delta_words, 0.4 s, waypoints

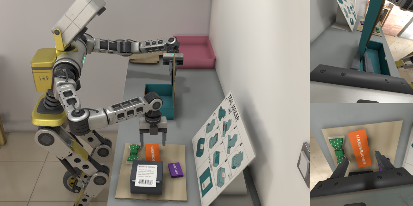R -6 920 1149, 0 100 0, 100 0 8, 80. L 97 837 1638, -3 42 -91, -100 0 4, 9. Base. Camera 1001, 0 53 85, 100 0 0

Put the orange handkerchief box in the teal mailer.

R down 14 near 2 tipaway 0 L right 0 open 1 B500500500
